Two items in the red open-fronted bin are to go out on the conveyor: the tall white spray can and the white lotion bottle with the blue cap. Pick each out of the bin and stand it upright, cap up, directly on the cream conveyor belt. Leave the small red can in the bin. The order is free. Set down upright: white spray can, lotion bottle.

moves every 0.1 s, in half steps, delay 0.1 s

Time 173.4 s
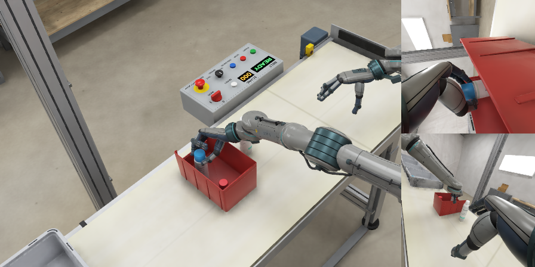C546 R577762518457584467410463521093t515490622i521603619m504605623r487605619l472601598e698699538 L464787497435559452564508423032t515479621i524430623m506434621r492470575l483469566e551718436

L500434500r500501496l501501496
L500418500t502478494i499513497r500501496l500501496
L502406500r500501496
L500402498r500501496l500500498
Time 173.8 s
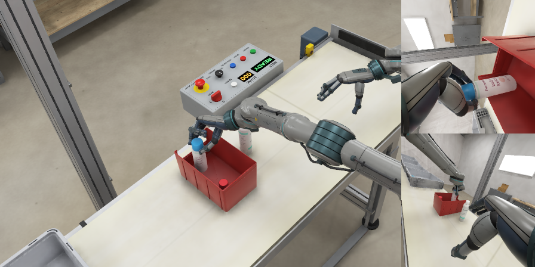C546 R577762518457584467410462521093t515490622i521603619m504605623r487605619l472601598e698699538 L464771497435559452564509423032t515480622i524432623m506435622r492471570l483470560e551709433

L495406497r500501496l501499498
L490426492500500500500
L487452488
L490476492t501478494r500500497l500500499
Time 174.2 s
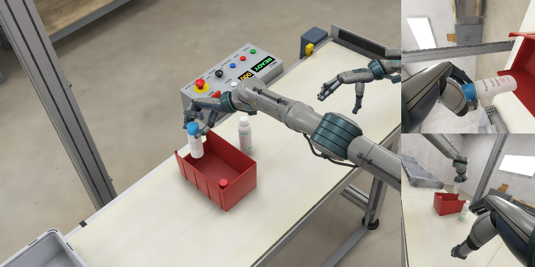C546 R577762518457584467410462521093t515490622i521603619m504605623r487605619l472601598e698699538 L463753496435559452564508423032t515480622i524432623m506435622r492472566l484469557e553700429

hold
hold
hold
L492500483500496500500
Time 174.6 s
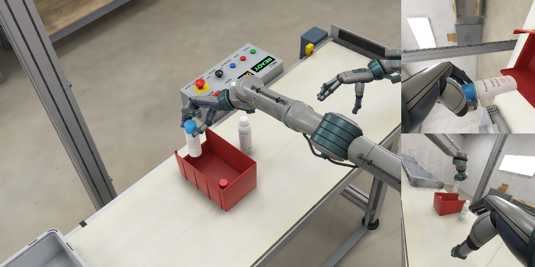C546 R577762518457584467410462521093t515490622i521603619m504605623r487605619l472601598e698699538 L462751495435559452564508423032t515480622i524432623m506435622r492472564l483469556e553699428

L482502461500490500500
L469508439500484500500
L462516426500480500500
L461532422500480500500
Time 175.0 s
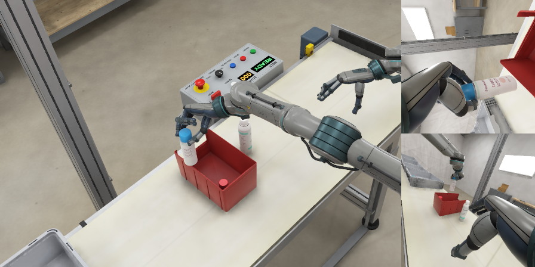C546 R577762518457584467410462521093t515490622i521603619m504605623r487605619l472601598e698699538 L457752485439559447570509429032t514480622i524432623m506435622r492472564l483469556e551699426

L465548430500482500500
L471566443500484500500
L479578457500488500500
L486586472498492500500
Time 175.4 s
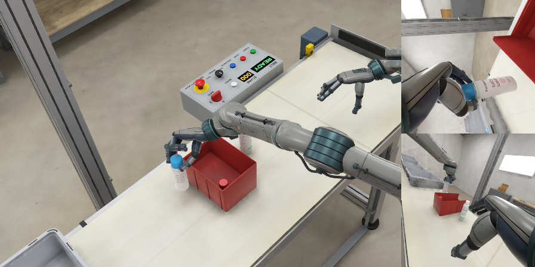C546 R577762518457584467410462521093t515490622i521603619m504605623r487605619l472601598e698699538 L450765471447559439579509439032t514480622i524432623m506435622r492472564l483469556e548704423

L492586483498494500500
L498578492
L500564498t502478494m500509496r499499498
L500546500
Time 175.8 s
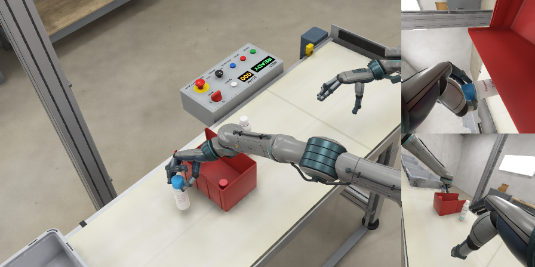C546 R577762518457584467410463521093t515490622i521603619m504605623r487605619l472601598e698699538 L448783467449559437581508442032t514480622i524432623m506435622r492472564l483469556e546715426

L500530500
L500520500
L502514500
L502508500
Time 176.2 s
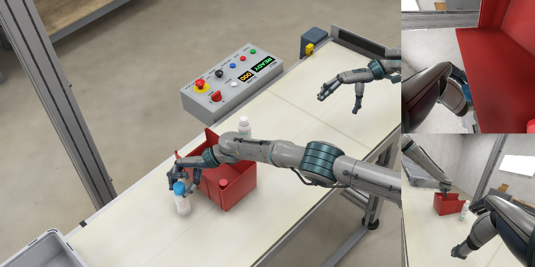C546 R577762518457584467410462521093t515490622i521603619m504605623r487605619l472601598e698698538 L448789467449559437581508442032t514480622i524432623m506435622r492472564l483469556e546721428

hold
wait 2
L500504502t502489498i499507499m500505498r500500499
Lt501500500i501500500m500501500r500501500
L500502500t500502500i500498500m500498500r499500500
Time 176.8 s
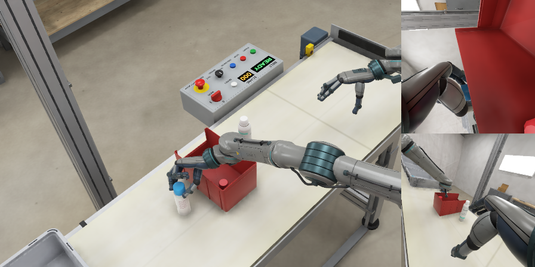C546 R577762518457584467410462521093t515490622i521603619m504605623r487605619l472601598e698699538 L448789467449559437581509442032t514481622i524432623m506435622r492472564l483469556e546721428

L502500502t500503500i500496500m500496500r500499500
L506492507t501509500i500488500m500485500r500500503l500500502
L513482514t501521499i500477499m500473500r500500503l500500505
L523470520t501518500i500479499m500476501r500498506l500499510
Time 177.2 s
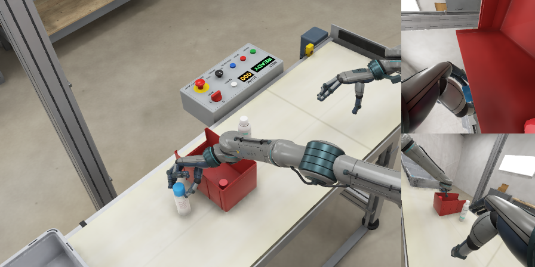C546 R577762518457584467410463521093t515490622i521603619m504605623r487605619l472601598e698699538 L449788468449559437581508442050t514489622i524422623m506424623r492472566l483469557e546720428

L533458520t500508500m500486500r500499506l500500506e505458493
L548448512l500500506
L560440504t500498500r499499503l500500505
L561442497498500500500r499499503
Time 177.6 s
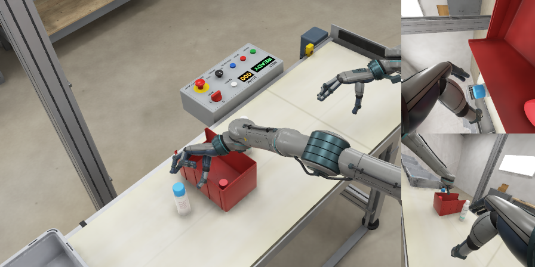C546 R577762518457584467410463521093t515490622i521603619m504605623r487605619l472601598e698699538 L457778472449559438581509442081t515501622i524405622m506405623r492471573l482469565e547710426

L556446496r500499503
L544460497498498500500r500499502l500499502
L528476496l500499502
L512490498
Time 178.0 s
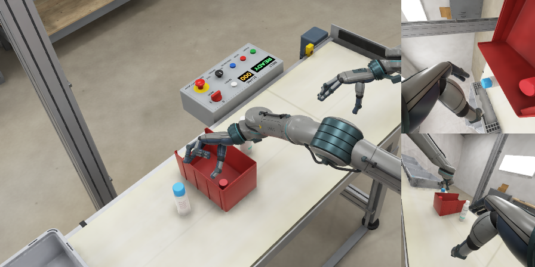C546 R577762518457584467410462521093t515490622i521603619m504605623r487605619l472601598e698699538 L468768471448558437580509441080t515500622i524405622m506405623r491469577l482469569e551696422

Ll500499502
hold
hold
hold
